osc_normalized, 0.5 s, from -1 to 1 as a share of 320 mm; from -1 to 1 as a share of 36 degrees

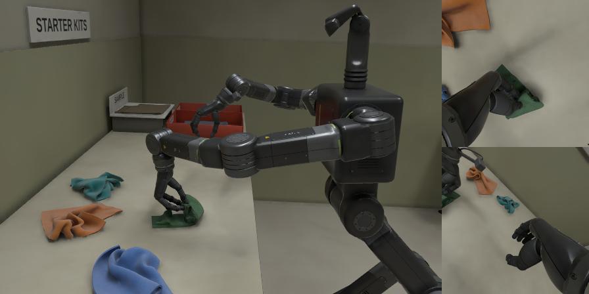R 455 -311 202, 9 1 -100, 99 15 9, 40, tips 15 19 124, 21 74 125, 4 74 125, -13 75 122, -28 77 109. L 513 -4 50, -71 -5 -71, -70 -5 71, 3, tips 14 -33 126, 22 -51 126, 3 -52 126, -12 -48 122, -28 -49 109. Base. Camera 408 1170 602, -1 -96 -29, -100 0 4

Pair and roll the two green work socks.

[0.000, 0.000, 0.000, 0.000, 0.000, 0.000, 0.17, 0.000, 0.000, 0.000, 0.000, 0.000, 0.000, 0.000, 0.000, 0.000, 0.000, 0.000, 0.000, 0.000, 0.000, 0.000, 0.022, 0.013, -0.016, 0.005, -0.011, 0.066, 1.00, 0.000, 0.000, 0.000, 0.000, 0.000, 0.000, 0.000, 0.000, 0.000, 0.000, 0.000, 0.000, 0.000, 0.000, 0.000, 0.000, 0.000, 0.000]
